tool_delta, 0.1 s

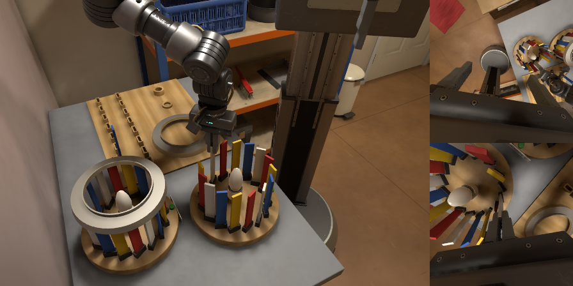R -4 582 606, 0 100 0, -95 0 31, 5. L 288 213 460, 0 100 0, -99 0 14, 110. Base. Camera 759, 0 68 73, 100 0 0

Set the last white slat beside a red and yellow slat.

R500499505500500500495 L500500500 B500500500
